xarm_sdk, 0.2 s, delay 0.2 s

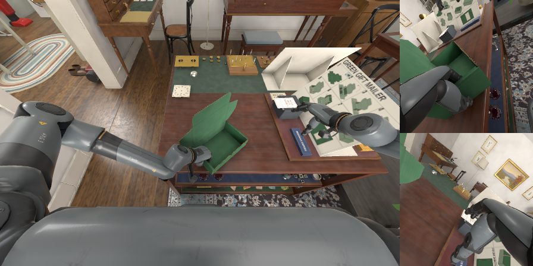R 477 -427 991, 25 3 -97, 96 8 25, 93, tips 17 -8 123, 29 101 125, 6 102 125, -17 101 121. L 354 -17 822, 0 -1 -100, -60 80 0, 4, tips 17 -37 123, 24 -57 124, 6 -57 124, -13 -56 121. Base. Head 0 58. Camera 119 0 1467, 53 0 -85, 0 -100 0
right.set_servo_cartesian([477.0, -427.4, 991.0, 165.3, -0.4, 94.7])
right.set_gripper_position(827)
right.move_thumb(16.6, -8.4, 123.2)
right.move_index(28.6, 101.3, 125.1)
right.move_middle(5.6, 101.9, 125.0)
right.move_ring(-17.5, 101.4, 121.5)
left.set_servo_cartesian([354.3, -16.8, 821.9, -179.9, -0.4, -143.0])
left.set_gripper_position(32)
left.move_thumb(16.9, -36.7, 122.8)
left.move_index(24.4, -56.9, 124.1)
left.move_middle(5.6, -56.6, 123.7)
left.move_ring(-13.3, -55.6, 120.6)
base.move(0.0, 0.0, 0.0)
head.move(0.0, 57.9)

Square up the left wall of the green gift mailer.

right.set_servo_cartesian([477.1, -427.1, 990.8, 165.4, -0.3, 94.8])
right.set_gripper_position(831)
right.move_thumb(16.7, -8.7, 123.1)
right.move_index(28.5, 100.7, 124.8)
right.move_middle(5.6, 102.1, 125.0)
right.move_ring(-18.0, 101.6, 121.5)
left.set_servo_cartesian([350.7, -27.2, 819.5, -180.0, -0.4, -141.0])
left.set_gripper_position(39)
left.move_thumb(17.0, -35.4, 122.9)
left.move_index(24.4, -58.1, 124.1)
left.move_middle(5.6, -57.6, 123.7)
left.move_ring(-13.3, -56.5, 120.6)
head.move(0.1, 57.9)
